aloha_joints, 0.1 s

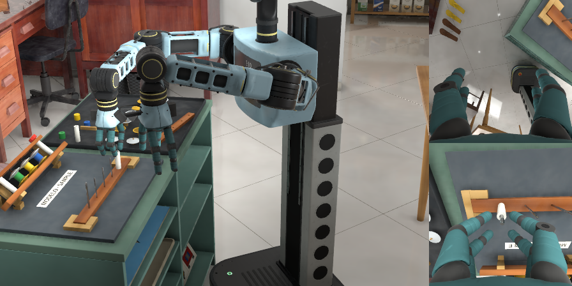R joints 93 17 -94 73 93 -88 -1, 539 -55 92, 0 0 -100, 56 83 0, 27, tips 19 -21 131, 19 22 131, -19 21 131, -19 -21 131. L joints 125 53 -110 68 -74 106 -77, 519 403 276, 0 0 -100, 0 -100 0, 112, tips 19 66 131, 19 -66 131, -19 -66 131, -19 66 131. Torso joints 600. Base. Camera 865 1712 947, -31 -85 -43, -93 36 -2
[2.190, 0.930, -1.926, 1.180, -1.295, 1.847, -1.347, 1.00, 0.019, 0.066, 0.131, 0.019, -0.066, 0.131, -0.019, -0.066, 0.131, -0.019, 0.066, 0.131, 1.623, 0.299, -1.632, 1.270, 1.627, -1.542, -0.010, 0.24, 0.019, -0.021, 0.131, 0.019, 0.022, 0.131, -0.019, 0.021, 0.131, -0.019, -0.021, 0.131, 0.600, 0.000, 0.000, 0.000]

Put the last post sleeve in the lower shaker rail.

[2.190, 0.930, -1.926, 1.181, -1.295, 1.847, -1.347, 1.00, 0.019, 0.066, 0.131, 0.019, -0.066, 0.131, -0.019, -0.066, 0.131, -0.019, 0.066, 0.131, 1.672, 0.322, -1.598, 1.269, 1.656, -1.605, 0.048, 0.24, 0.019, -0.022, 0.131, 0.019, 0.022, 0.131, -0.019, 0.021, 0.131, -0.019, -0.021, 0.131, 0.600, 0.000, 0.000, 0.000]
